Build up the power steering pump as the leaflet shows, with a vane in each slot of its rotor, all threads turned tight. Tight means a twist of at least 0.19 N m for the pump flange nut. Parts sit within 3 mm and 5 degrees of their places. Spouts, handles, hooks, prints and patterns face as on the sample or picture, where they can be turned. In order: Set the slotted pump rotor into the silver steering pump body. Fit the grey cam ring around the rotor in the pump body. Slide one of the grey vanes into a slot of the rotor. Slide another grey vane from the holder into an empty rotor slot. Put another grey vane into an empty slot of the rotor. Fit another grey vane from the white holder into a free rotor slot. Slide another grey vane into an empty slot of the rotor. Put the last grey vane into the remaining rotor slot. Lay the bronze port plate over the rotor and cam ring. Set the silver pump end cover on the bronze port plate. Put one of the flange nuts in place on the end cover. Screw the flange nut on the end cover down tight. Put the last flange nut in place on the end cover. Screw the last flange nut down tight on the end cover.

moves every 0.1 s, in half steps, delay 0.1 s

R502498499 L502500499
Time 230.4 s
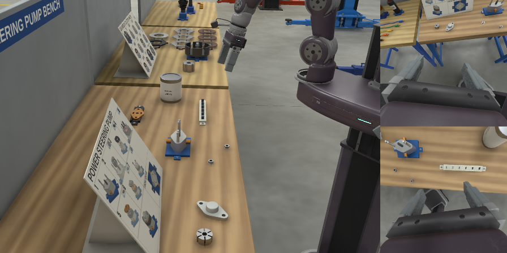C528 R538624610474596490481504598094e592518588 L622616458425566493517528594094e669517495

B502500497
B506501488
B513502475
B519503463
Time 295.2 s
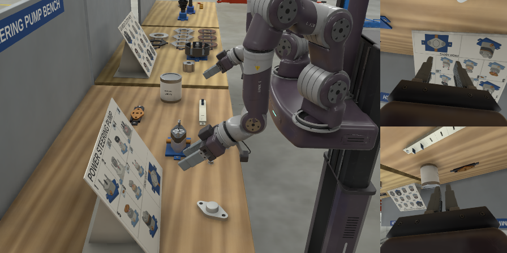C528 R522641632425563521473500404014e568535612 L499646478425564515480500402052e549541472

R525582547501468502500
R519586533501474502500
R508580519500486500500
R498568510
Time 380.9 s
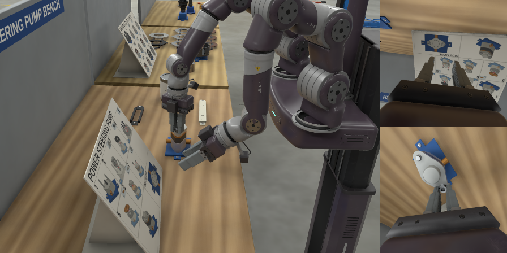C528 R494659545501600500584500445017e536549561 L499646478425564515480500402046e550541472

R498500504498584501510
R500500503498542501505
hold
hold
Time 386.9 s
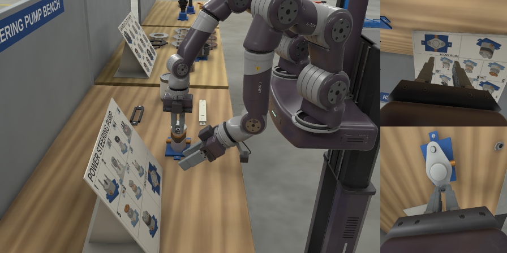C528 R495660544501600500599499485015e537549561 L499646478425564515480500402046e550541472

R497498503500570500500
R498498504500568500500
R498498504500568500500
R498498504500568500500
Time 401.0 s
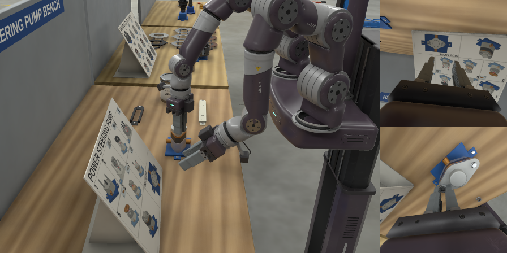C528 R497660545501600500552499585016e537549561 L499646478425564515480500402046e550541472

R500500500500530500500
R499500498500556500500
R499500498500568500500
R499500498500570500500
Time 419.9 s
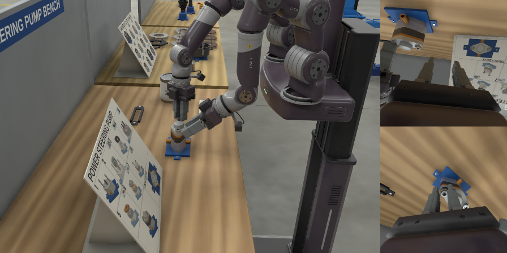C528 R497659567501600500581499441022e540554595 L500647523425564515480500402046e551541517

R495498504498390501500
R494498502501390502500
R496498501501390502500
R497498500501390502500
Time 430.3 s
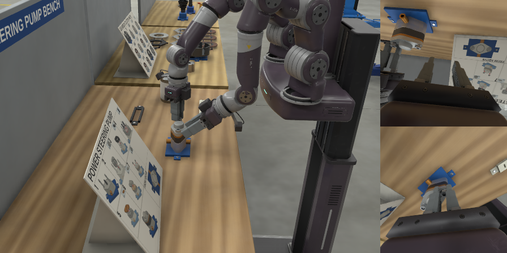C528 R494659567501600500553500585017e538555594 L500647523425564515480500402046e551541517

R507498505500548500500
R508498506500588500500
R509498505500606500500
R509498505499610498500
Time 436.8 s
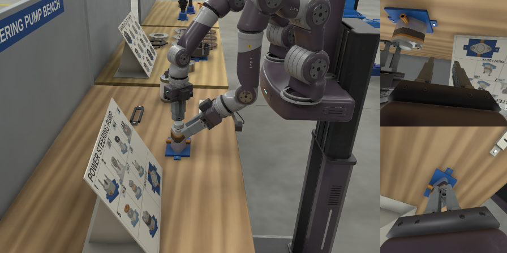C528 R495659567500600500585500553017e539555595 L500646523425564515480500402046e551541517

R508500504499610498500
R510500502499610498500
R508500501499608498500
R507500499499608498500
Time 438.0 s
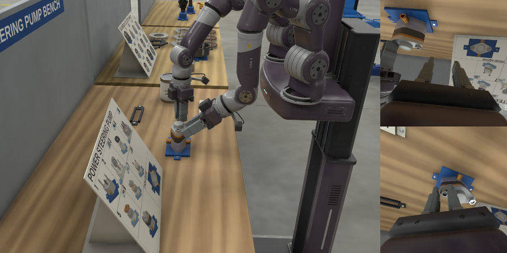C528 R497659567501600500553499415022e540554594 L500646523425564515480500402046e551541517

R497498505498390501500
R495498504500390500500
R495498504501392502500
R496498501501392502500
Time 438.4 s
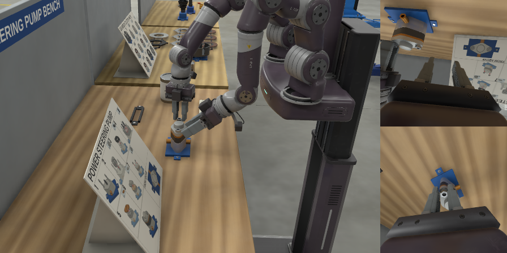C528 R496659568501600499598499479022e539554595 L500647523425564515480500402046e551541517

R496498501501390502500
R497498500501388502500
R497498500500390503500
R499498498498416501478
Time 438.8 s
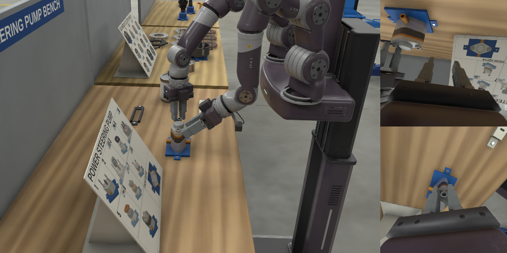C528 R495659567501600500581499559022e538555594 L500647523425564515480500402046e551541517

R500498500500460500500
hold
hold
R504500505500526500500
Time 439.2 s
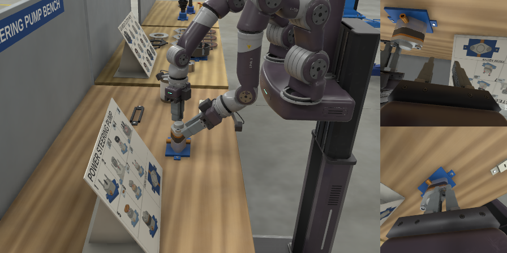C528 R494659567500600500552500585015e538556594 L500647523425564515480500402046e551541517

R506500508500570500500
R508500506499600498500
R508500506499608498500
R509500505499610498500
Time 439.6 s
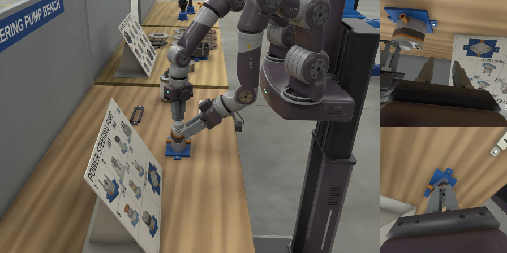C528 R495659567500600500585500553015e539555595 L500647523425564515480500402046e551541517

R508500504499610498500
R508500501499608498500
R508500501499610498500
R507500499497610497500
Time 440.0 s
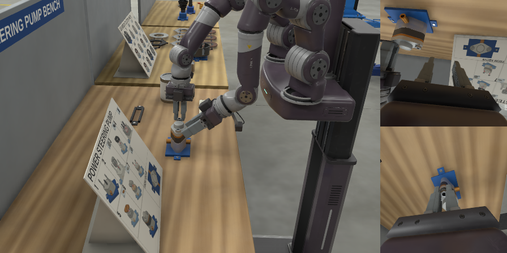C528 R496659568500600500596500473015e539554595 L500646523425564515480500402046e551541517

R506500498497610497500
R504500499497586500510
R503498500497540500507
R501498502
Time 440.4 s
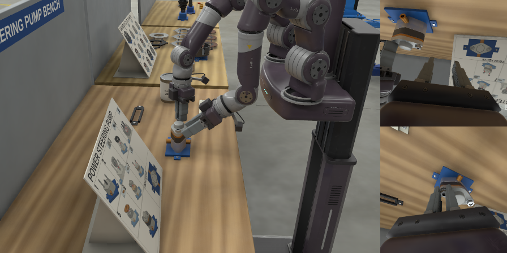C528 R497659567500600500551501414025e540554594 L500647523425564515480500402046e551541517

hold
R501498502500474500500
R500498503500430500500
R498498507500400500500
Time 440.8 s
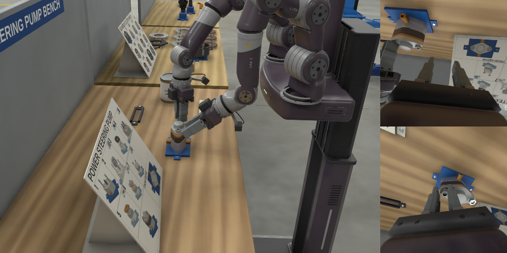C528 R497660567500600500554500416022e540554594 L500647523425564515480500402046e551541517

R497498505501392502500
R495498504500390503500
R495498504500390503500
R497498503501390502500
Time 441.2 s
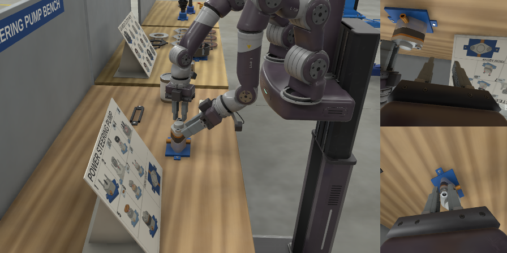C528 R496659568500600500598499479022e539554595 L500647523425564515480500402046e551541517

R496498501501390502500
R497498500500390500500
R499498498500392500500
R499498498501416502500
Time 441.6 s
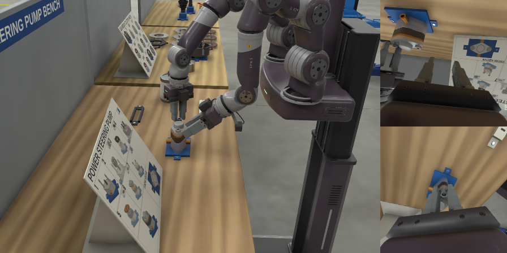C528 R495659567501600500574499567022e538556594 L500647523425564515480500402046e551541517

R500498500500460503500
hold
R503498503500500500500
hold
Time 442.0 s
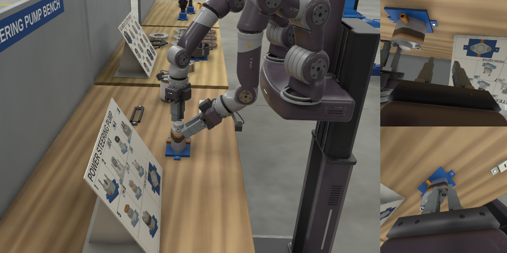C528 R494659567500600500553500585022e538555594 L500647523425564515480500402046e551541517

hold
R501498502500500500478
hold
hold
hold
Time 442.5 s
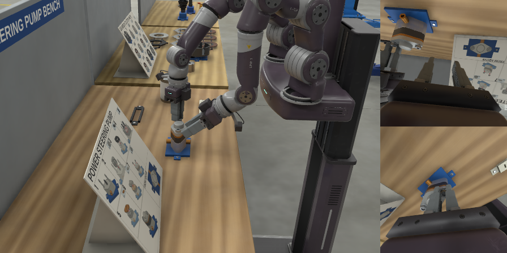C528 R494659567500600500553500585016e538556594 L500647523425564515480500402046e551541517

R505500503500526500500
R508500506499570498500
R508500506499600498500
R509500505499608498500
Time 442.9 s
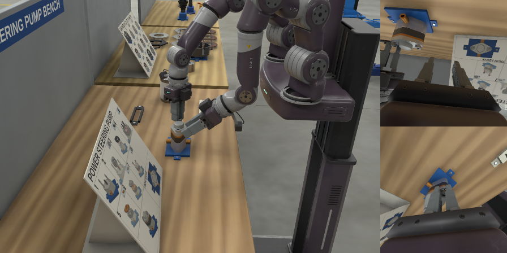C528 R494659567500600500572500569015e538555594 L500646523425564515480500402046e551541517

R511500504499610498500
R510500502499608498500
R508500501499610498500
R507500499497610497500
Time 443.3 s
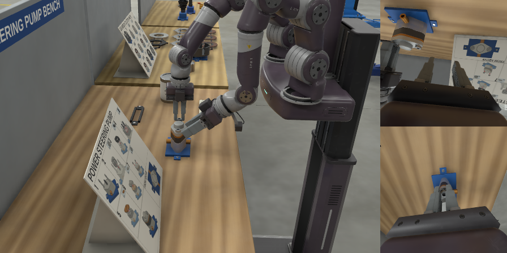C528 R496659568500600500599500483015e539554594 L500647523425564515480500402046e551541517

R506500498497610497500
R506500498496610498500
R503500497497584500510
R500500500497540500507
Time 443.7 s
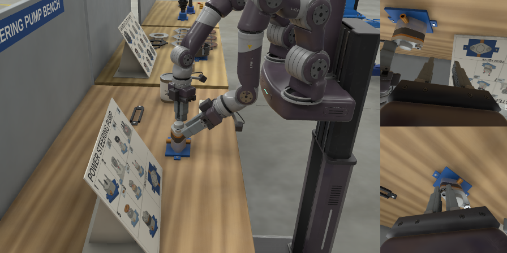C528 R497659567500600500562500421015e540554594 L500647523425564515480500402046e551541517

R501498502
hold
R501496502500474500500
R501498504500430500500
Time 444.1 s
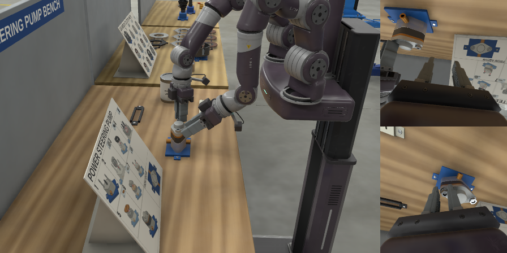C528 R497660567500600500547500412022e540554594 L500647523425564515480500402046e551541517

R498498507500400500500
R495498507501392502500
R495498504501390502500
R496498501501390502500
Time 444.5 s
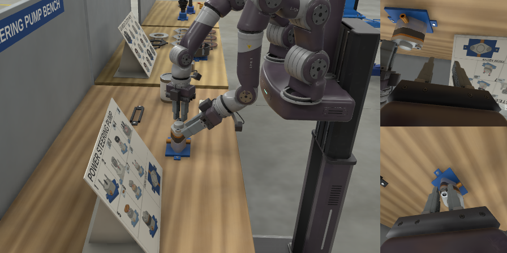C528 R496660568501600500591499459022e539554595 L500647523425564515480500402046e551541517

R496498501501390502500
R497500503500390500500
R497500500500390500500
R496498498500390503500
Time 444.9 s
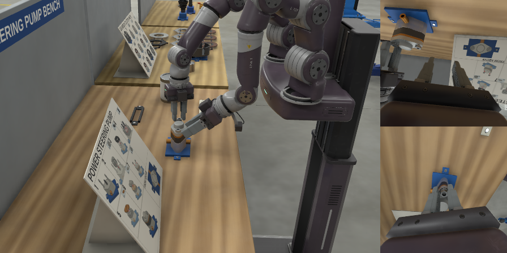C528 R495660567501600500592499540022e538555594 L500646523425564515480500402046e551541517

R499498498500416503478
R501498502500460500500
hold
R503498503500500500500
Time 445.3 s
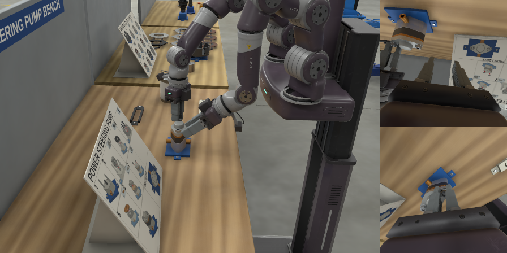C528 R494660567500600500553500585016e538556594 L500647523425564515480500402046e551541517

R504498505500526500500
R508498506500570500500
R508498506499600498500
R509498505499608498500
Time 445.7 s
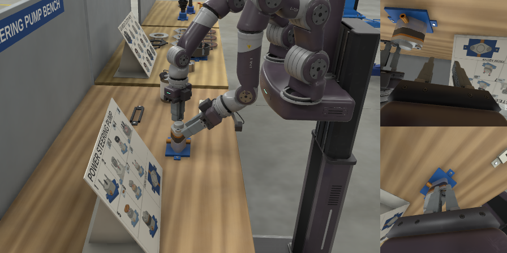C528 R494660567500600500572500570015e538556594 L500647523425564515480500402046e551541517

R509498505499610498500
R510498502499610498500
R508498501497610500500
R507498499497608500500
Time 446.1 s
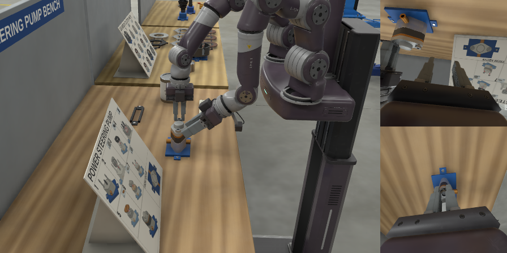C528 R496660568500600500600500493015e539555594 L500647523425564515480500402046e551541517

R507498499497608500500
R506498498497610500500
R504498499497586500510
R501498502497540500507
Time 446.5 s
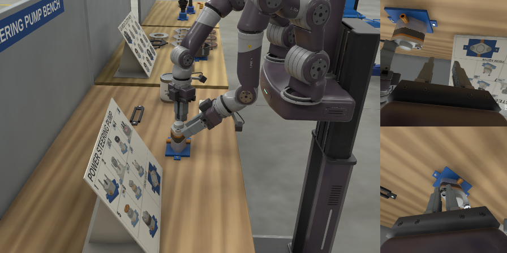C528 R497660567500600500562500421015e540554594 L500647523425564515480500402046e551541517

hold
hold
R503498500500474500500
R500498503500430500500
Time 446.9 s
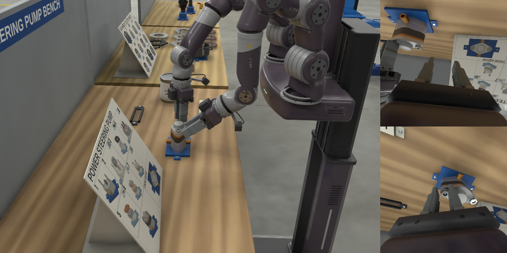C528 R497660567500600500547500412025e540554594 L500647523425564515480500402046e551541517

R497498505500400500500
R497498505501392502500
R497498505500392503500
R497498505500390503500
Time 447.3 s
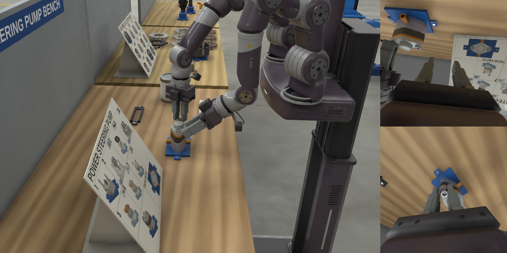C528 R496660567501600500591499459022e539555594 L500647523425564515480500402046e551541517

R497498503501390502500
R496498501501390502500
R496498498501390502500
R496498498501390502500
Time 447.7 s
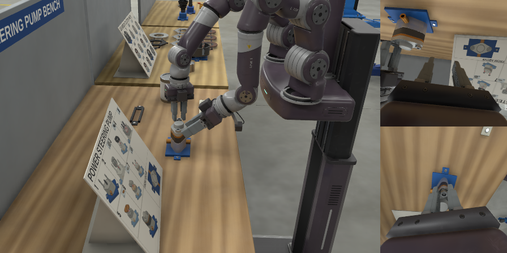C528 R495660568500600500591500541022e539555595 L500646523425564515480500402046e551541517

R499498498500416500500
R501498502500460500500
hold
hold
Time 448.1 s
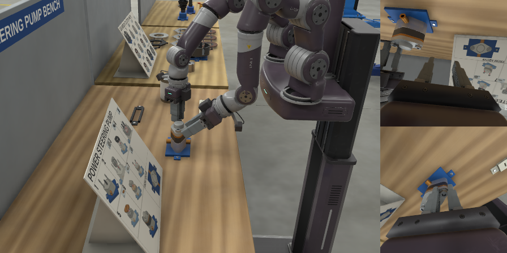C528 R494660567501600500553499585022e538556594 L500647523425564515480500402046e551541517

hold
R503498500500500500478
hold
hold
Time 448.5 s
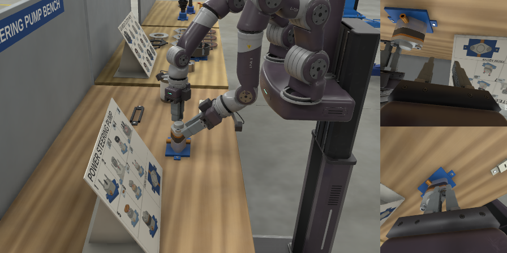C528 R494660567500600500553499585016e538556594 L500647523425564515480500402046e551541517

hold
R505500503500526500500
R508500506499570498500
R508500506499600498500
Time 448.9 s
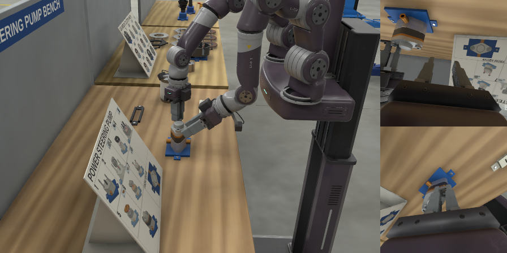C528 R494660567500600500565500576015e538556594 L500647523425564515480500402046e551541517

R509500505499608498500
R509500505499610498500
R510500502499610498500
R508500501499610498500
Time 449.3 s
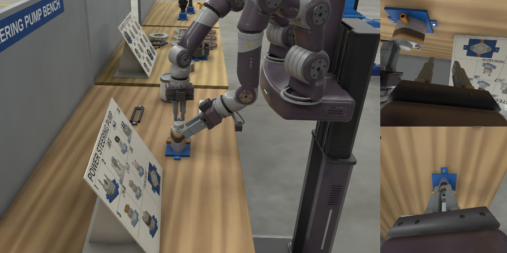C528 R496660568500600500600500504015e539555595 L500647523425564515480500402046e551541517

R507500499499608498500
R507500499497608500500
R506500498497610500500
R503500497497586500510
